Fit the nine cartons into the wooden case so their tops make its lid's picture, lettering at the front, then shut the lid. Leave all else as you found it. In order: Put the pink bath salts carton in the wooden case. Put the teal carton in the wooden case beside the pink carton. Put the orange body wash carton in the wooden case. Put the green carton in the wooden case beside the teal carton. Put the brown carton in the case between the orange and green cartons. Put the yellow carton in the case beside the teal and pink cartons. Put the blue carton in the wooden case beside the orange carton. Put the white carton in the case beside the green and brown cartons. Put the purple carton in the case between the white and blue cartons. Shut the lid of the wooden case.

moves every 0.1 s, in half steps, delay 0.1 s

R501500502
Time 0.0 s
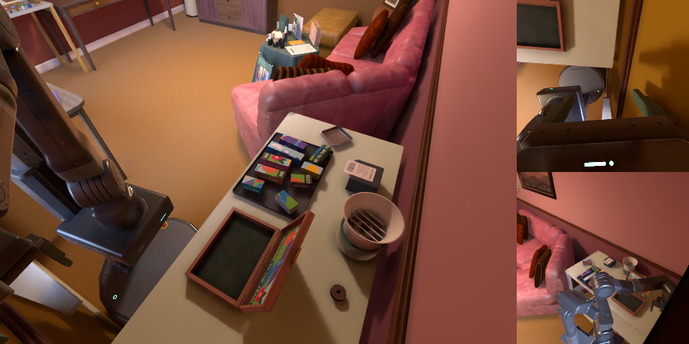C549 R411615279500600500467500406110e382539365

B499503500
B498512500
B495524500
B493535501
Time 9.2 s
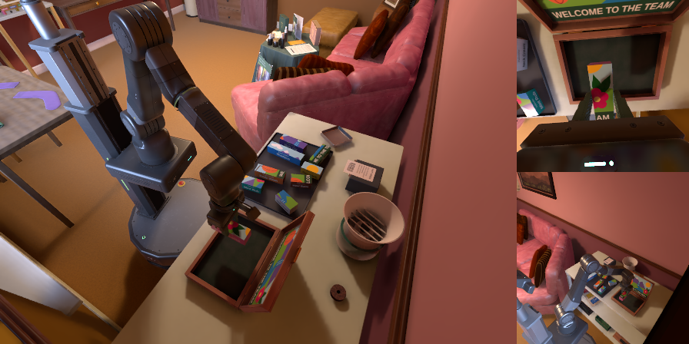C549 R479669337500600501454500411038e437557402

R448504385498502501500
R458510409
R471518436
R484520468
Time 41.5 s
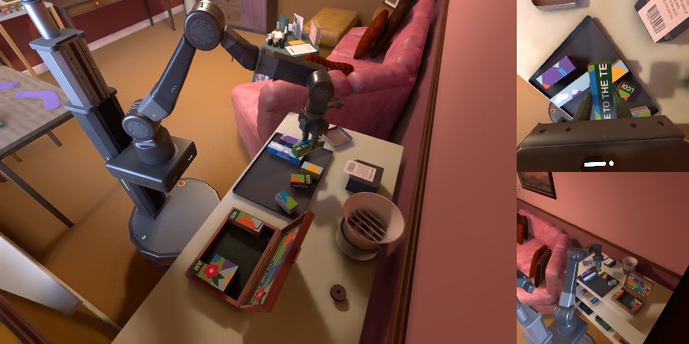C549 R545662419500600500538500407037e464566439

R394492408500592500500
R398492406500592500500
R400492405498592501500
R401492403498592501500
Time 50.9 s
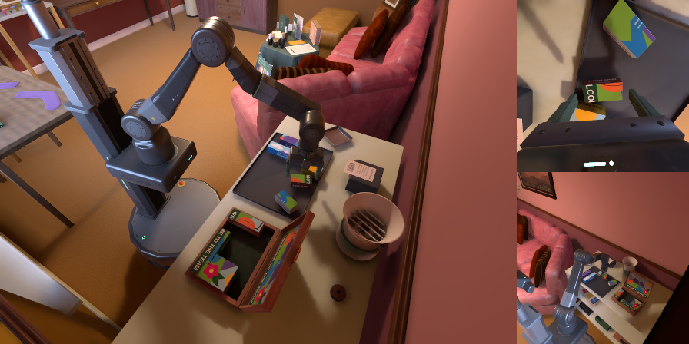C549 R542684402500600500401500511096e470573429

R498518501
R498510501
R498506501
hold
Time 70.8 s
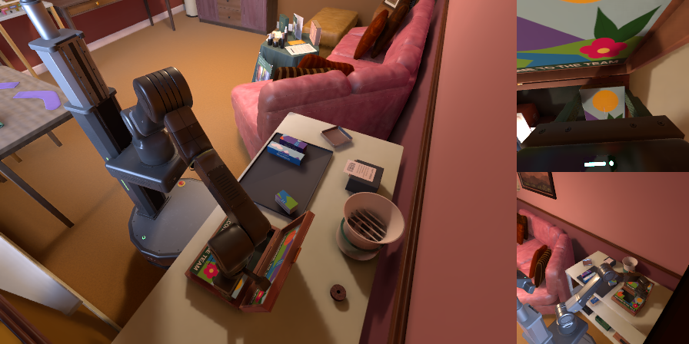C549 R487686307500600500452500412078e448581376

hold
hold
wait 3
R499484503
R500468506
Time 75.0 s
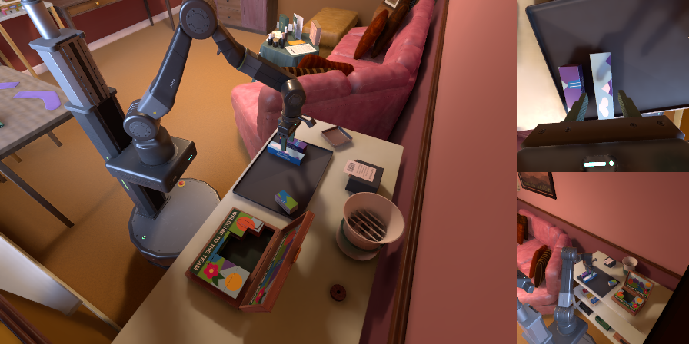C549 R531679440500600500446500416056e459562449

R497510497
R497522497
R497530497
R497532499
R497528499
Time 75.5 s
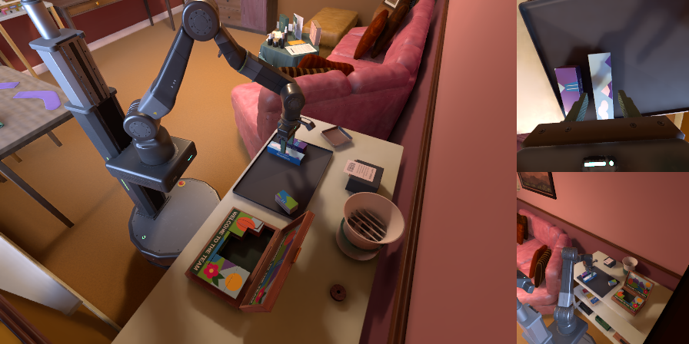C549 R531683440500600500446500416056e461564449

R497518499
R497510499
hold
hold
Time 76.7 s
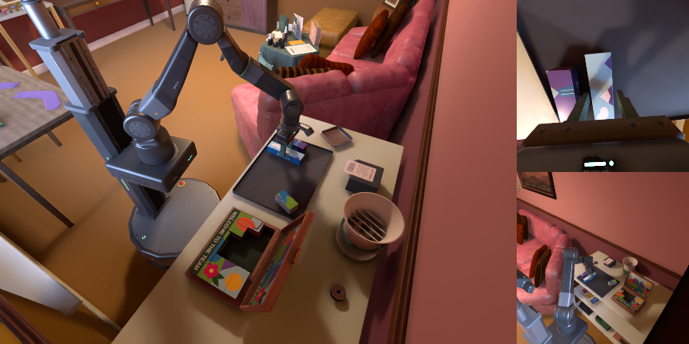C549 R530689440500600501446500416050e464566449

hold
R500498500500500500497
R499498498
R497498499500500500497
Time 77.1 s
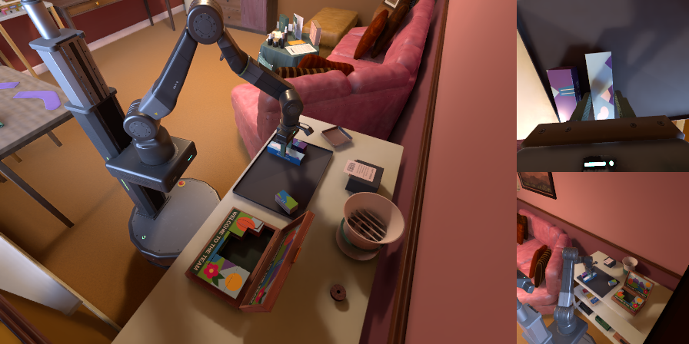C549 R531688440500600500446500416044e464566449

hold
R497498499500500500497
hold
hold
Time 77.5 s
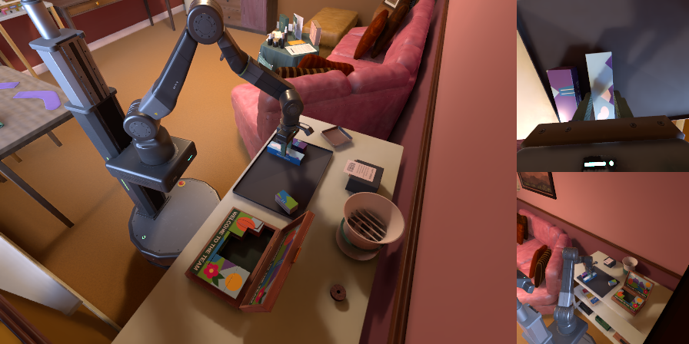C549 R530688440500600500446500416039e464566449

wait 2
R500484500
R498466496
R494450485
R488442466500504500500
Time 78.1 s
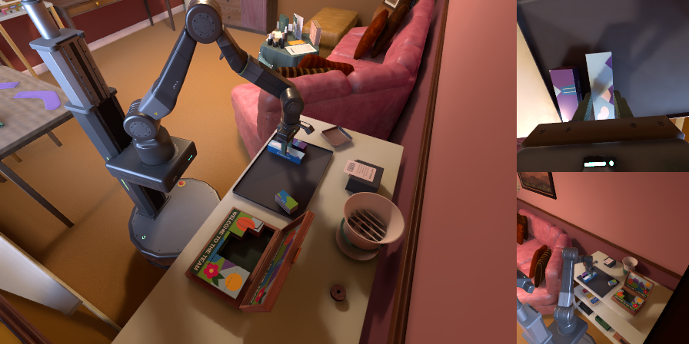C549 R531685440500600500446500416039e462565449

R480444430500516500500
R472452397500528500500
R466466376500544500500
R462476368500558500500
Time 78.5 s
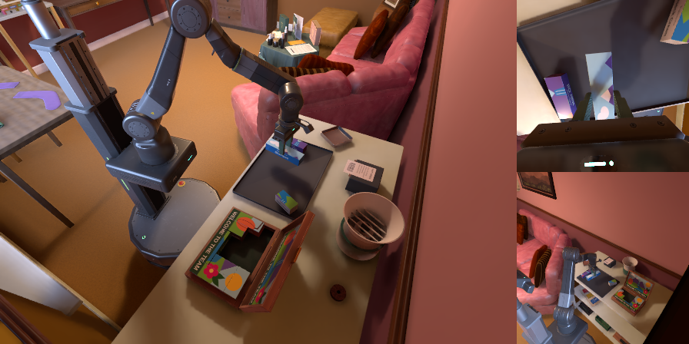C549 R527675426500600500437500422039e455559442

R462484366500566500500
R462488366500568500500
R462490366498568501500
R464490366498568501500
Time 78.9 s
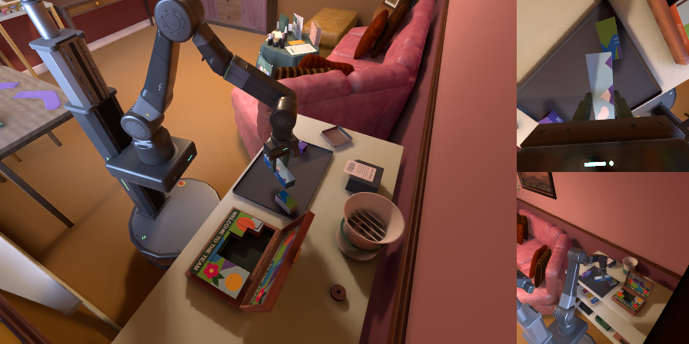C549 R520671402500600501412500452039e451557429

R464490366498566501500
R464490366500566500500
R463490368500566500500
R463492368498564501500
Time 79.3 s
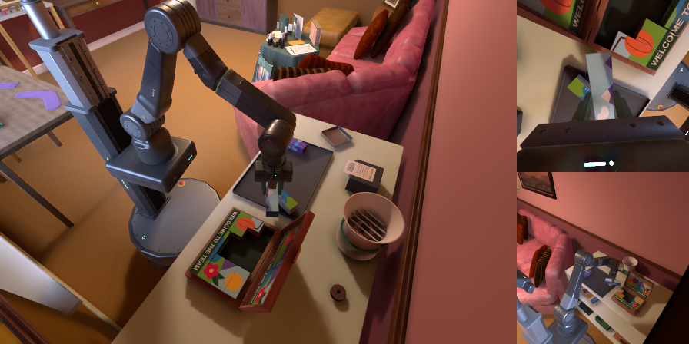C549 R512669369500600501400500507039e450559415

R464496372498552501500
R467500379497538499500
R473508403499522498500
R480516432
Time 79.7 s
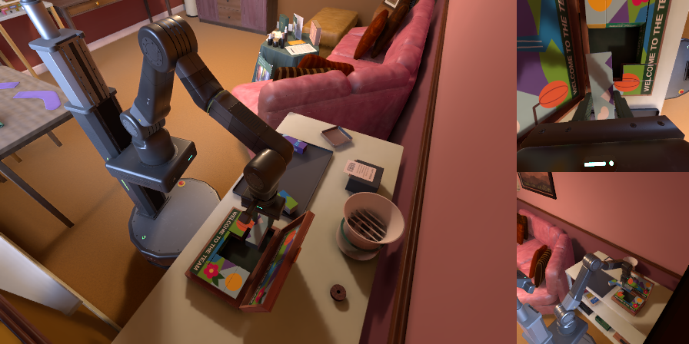C549 R504669342500600500410500544039e449564401

R490520465
R495518489498500501500
R498512501
R499506503
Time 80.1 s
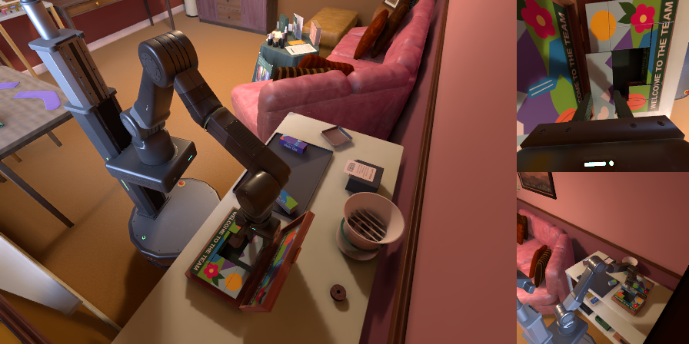C549 R501673332500600501412500548039e450569394

hold
hold
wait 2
R502498504
R500498506
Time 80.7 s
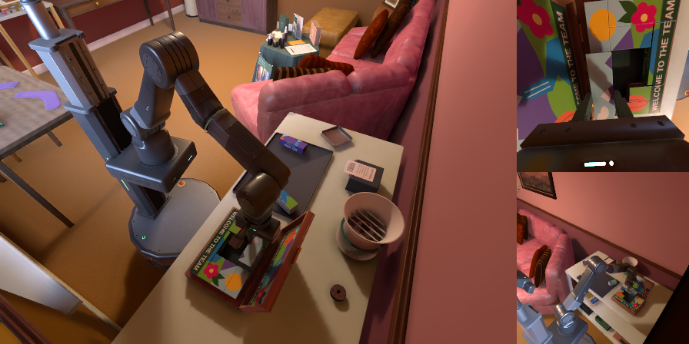C549 R501675332500600500412500548039e451569394

hold
hold
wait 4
R499500503
R499504503
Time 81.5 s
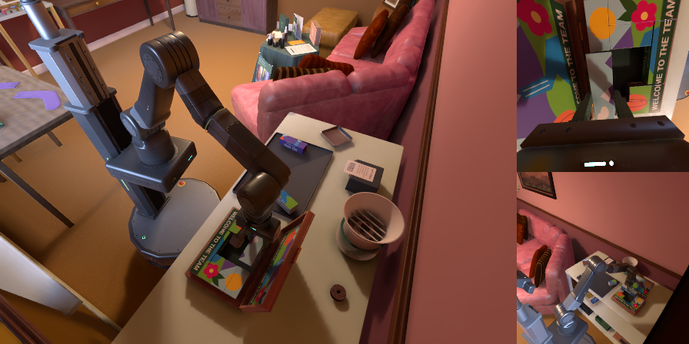C549 R502675332500600500412500548039e451569394

R499508503
R499510503
R499512503
R498512501
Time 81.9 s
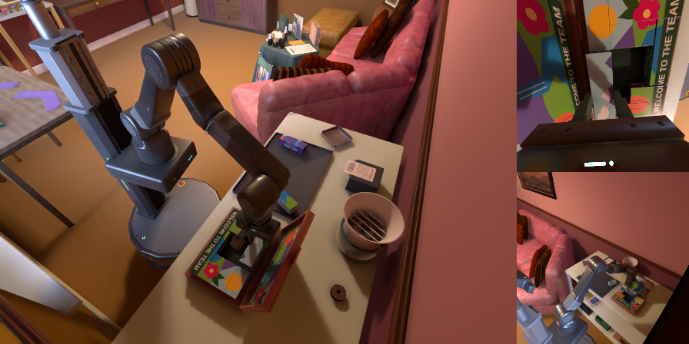C549 R502677333500600500412500548039e451570394

R496514500
R494514500
R494514502
R498514501
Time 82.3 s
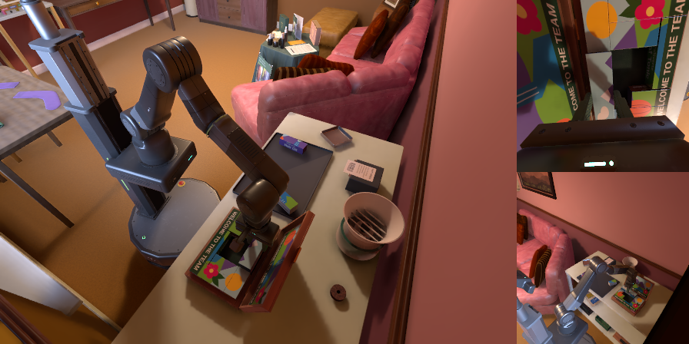C549 R501681332500600500412500548039e452571393

R500512500
R501510502
R501510502
R503510501
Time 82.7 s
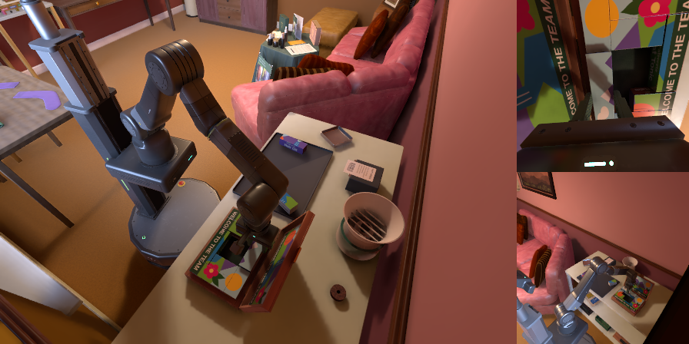C549 R501684332500600500412500548039e453572392

R500508500
R499504503500500500504
R499500503
R501498502
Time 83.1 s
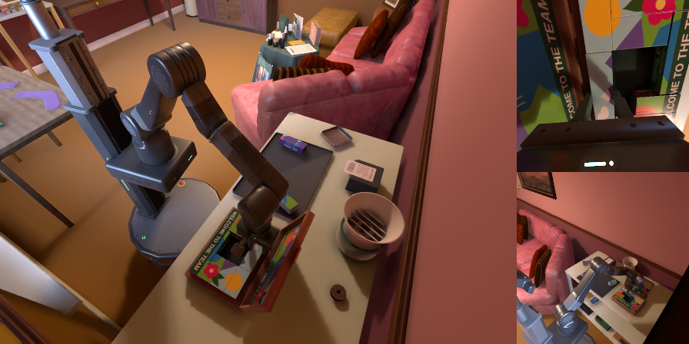C549 R501686332500600500412500548039e454574391

hold
hold
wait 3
R498484501
R500468504
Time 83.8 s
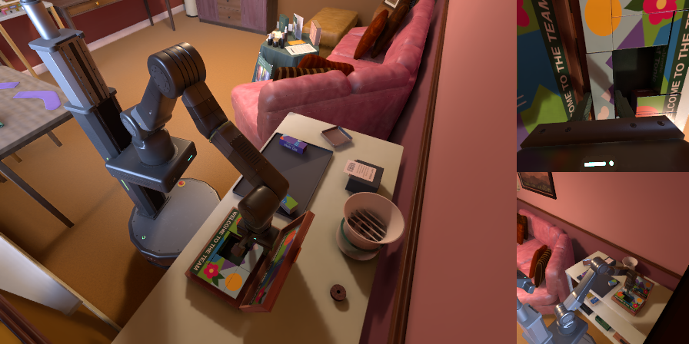C549 R502686332500600500412500548043e454574391

R508456518
R518452538500504500500
R536456570500516500500
R552466598500528500540
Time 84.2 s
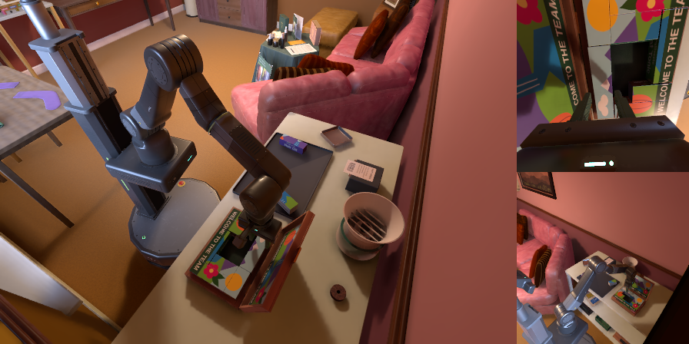C549 R504678336500600500413500549043e453570395

R563478615500534500540
R564488618500536500540
R564494616500536500540
R560502612500532500540
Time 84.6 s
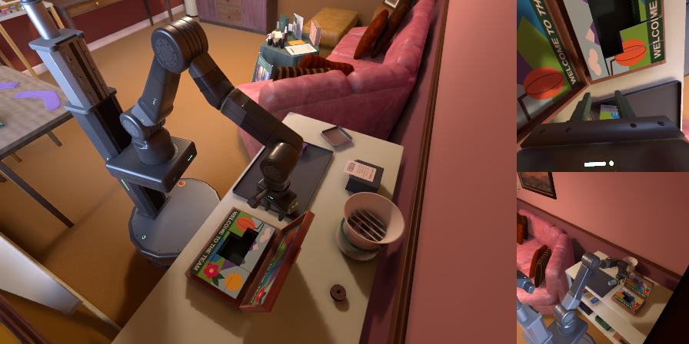C549 R514673355500600500424500565044e455566408

R546512589500520500521
R532520562502508499500
R515522531
R505520511
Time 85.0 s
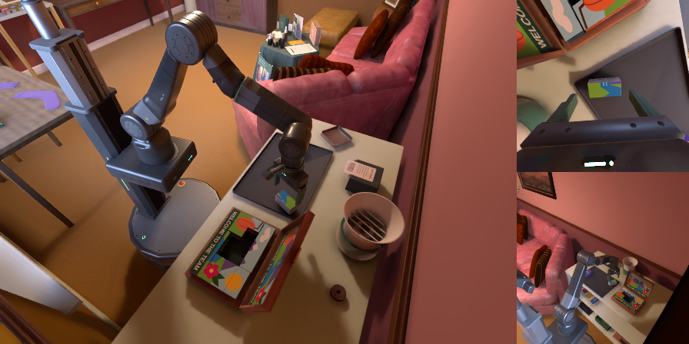C549 R526676377500600500438500578097e460566417

R499514503499500498500
R498508501
hold
R497500499
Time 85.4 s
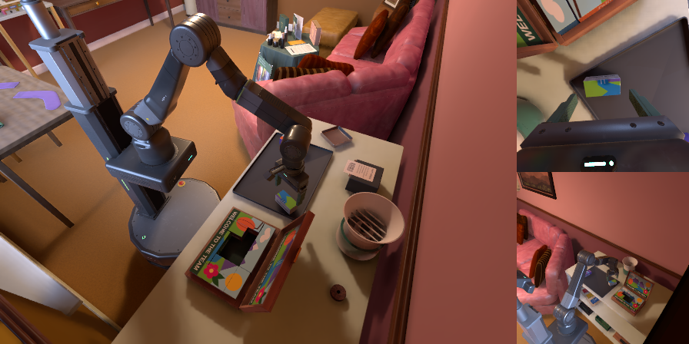C549 R527679378500600500438500578097e462567418

hold
hold
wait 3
R497500499
hold
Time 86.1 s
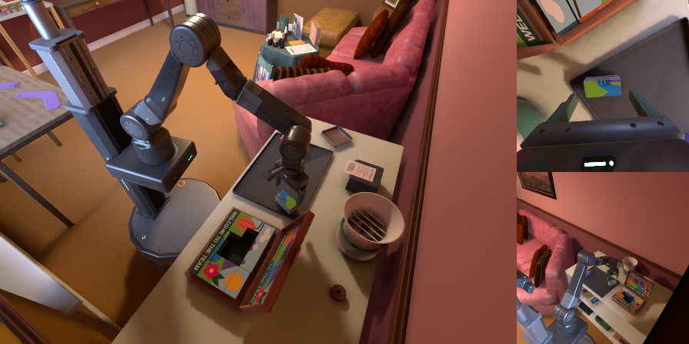C549 R527679378500600500438500578097e462567418

hold
hold
R498508501
R497520499
R497528499
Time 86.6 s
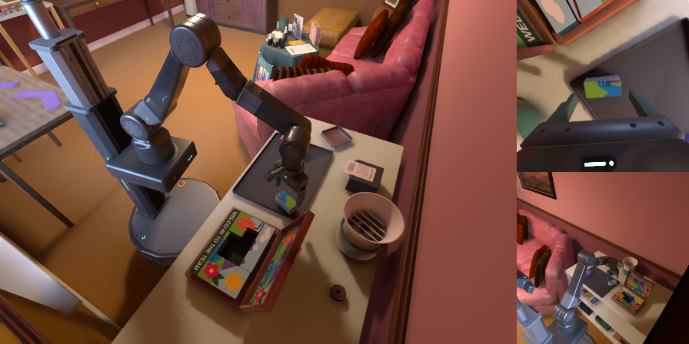C549 R527680378500600500438500578097e462568417

R497528499
R498522501
R500516500
R498510501
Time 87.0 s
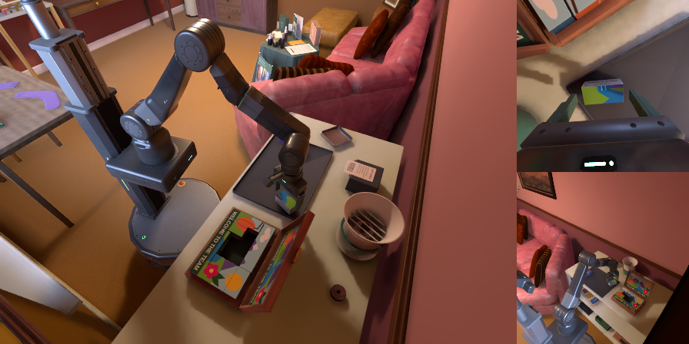C549 R527686378500600500438500578097e464570416

R498504501
hold
R500498500500500500497
R500498500500500500496
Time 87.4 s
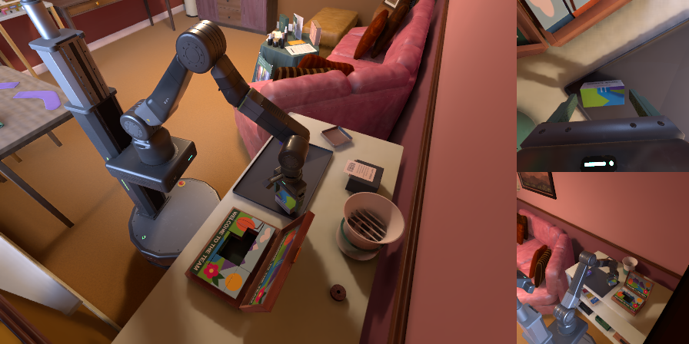C549 R527687378500600500438500578097e465571416

hold
hold
R498498501500500500497
hold
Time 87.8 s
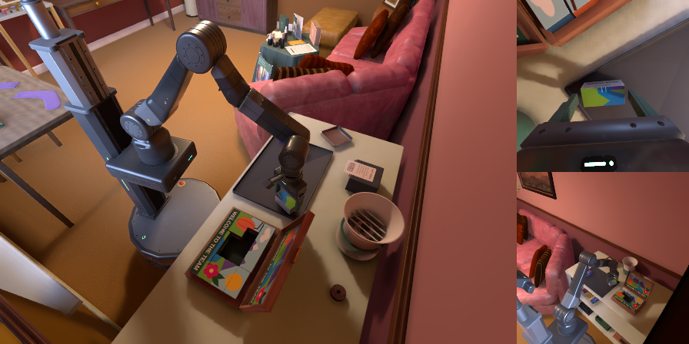C549 R527687378500600500438500578090e465571416

R498500501500500500497
hold
R498498501500500500497
hold
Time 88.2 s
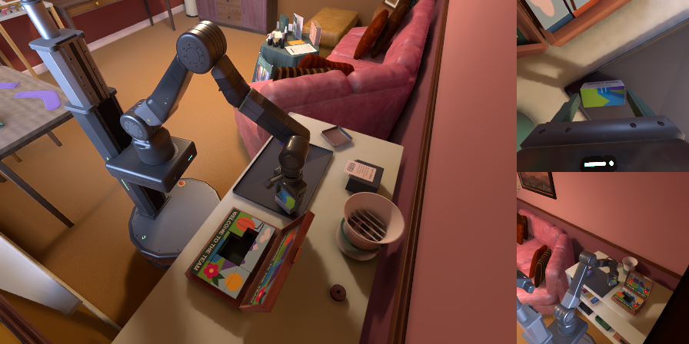C549 R527688378500600500438500578084e465571416

R498498501500500500497
hold
R498498501500500500497
hold
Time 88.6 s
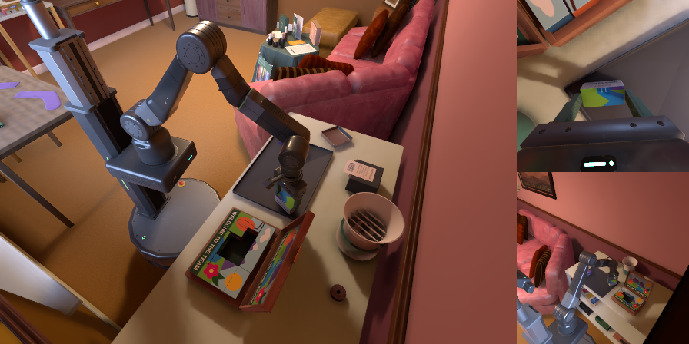C549 R527688378500600500438500578081e465571416

hold
R500498500500500500497
hold
hold
hold
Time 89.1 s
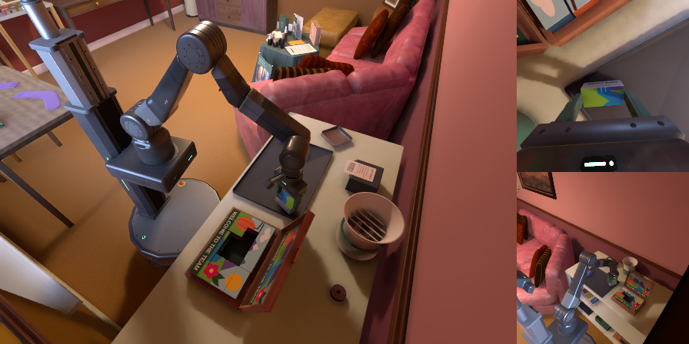C549 R527687378500600500438500578077e465571416

R499482503
R496464500
R485448489499496498500
R472440475499484498500
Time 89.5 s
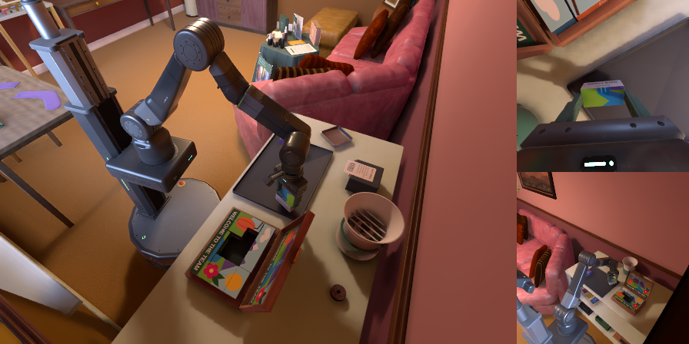C549 R526683377500600500438500578077e464570416

R452442457500454500500
R437454442500422500500
R429470434500404500500
R429480434500396500500
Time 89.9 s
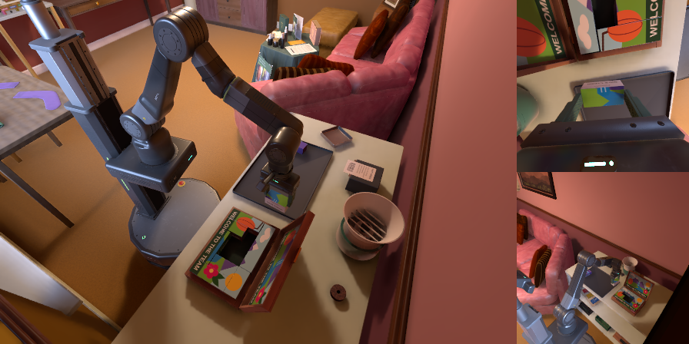C549 R516672367501600500412500547077e455563414

R430484436498394501500
R428488437498394501500
R427488435500394500500
R427490435501394502500
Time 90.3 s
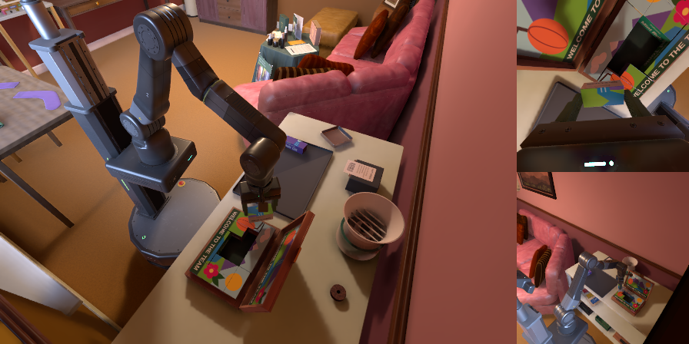C549 R501669353501600500404501472077e446559408

R427494433498398501500
R426498431498406501500
R433504439498436501500
R448514452500468500500
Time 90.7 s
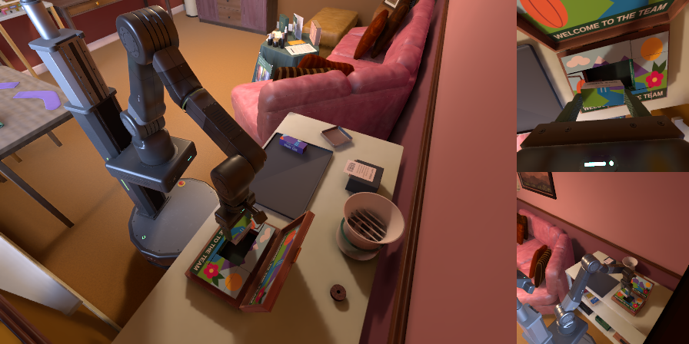C549 R485669339500600500445500416077e440558401

R468520474
R487520490498498501500
R498514501
R499508503
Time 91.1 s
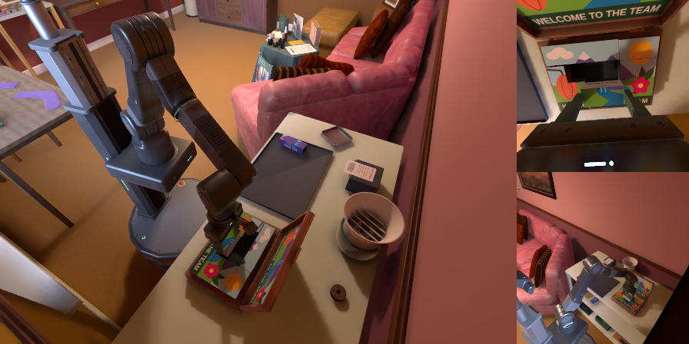C549 R480673333500600500452501412077e438560396

hold
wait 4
R500498504
hold
hold
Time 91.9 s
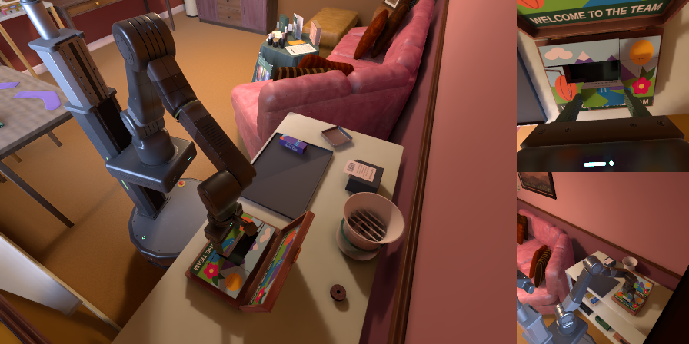C549 R480674333500600500452500412077e439560396

hold
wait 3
R498502501
R498506501
R498510501
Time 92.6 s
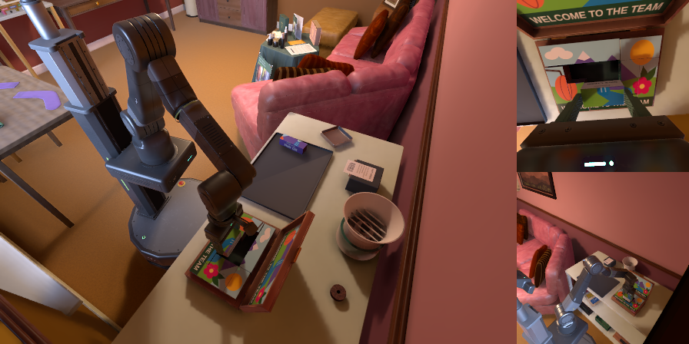C549 R480675333500600500452500412077e439560396

R498510501
R498512501
R499514503
R499518503
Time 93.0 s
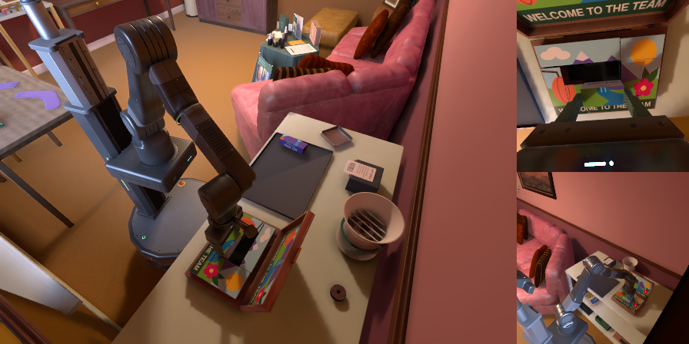C549 R480677333500600500452500412077e440561395

R499520503
R499522503
R499520503
R497514503
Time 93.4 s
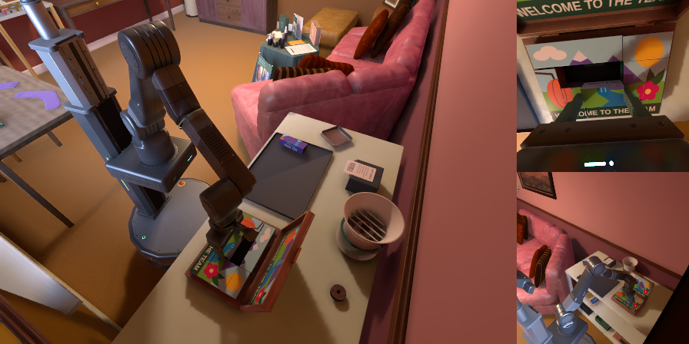C549 R480682333500600500452500412077e441563393

R497508503500500500504
hold
hold
hold
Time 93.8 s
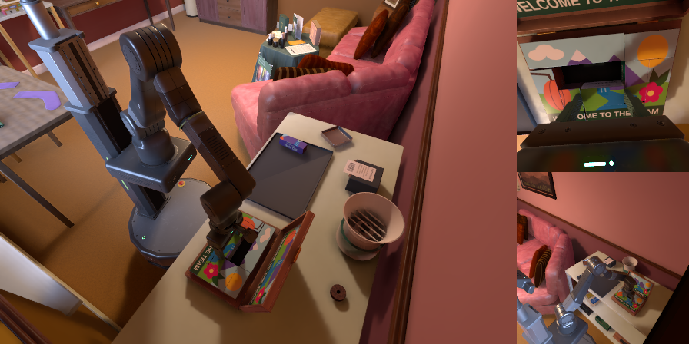C549 R479684334500600500452500412078e442564393

hold
hold
R498486501
R500472504
R505460517
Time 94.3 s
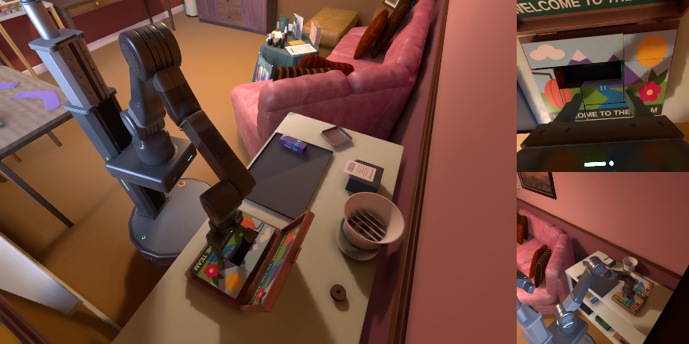C549 R479682334500600500452500412081e442564393

R515458537
R532462567
R546472594500500500497
R553480612500502500496
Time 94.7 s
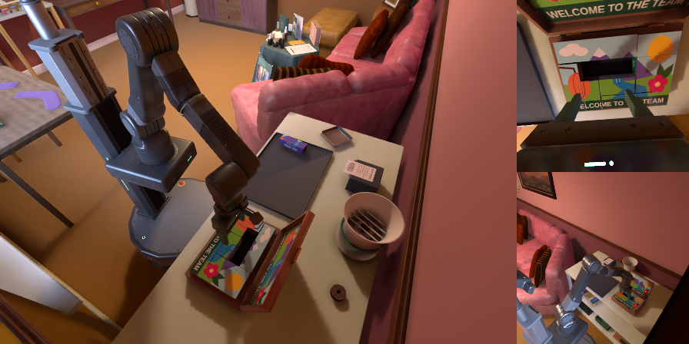C549 R483675341500600500452500412081e440559400

R556488620500504500500
R559494621502504499500
R559496621502504499500
R559498621502504499497
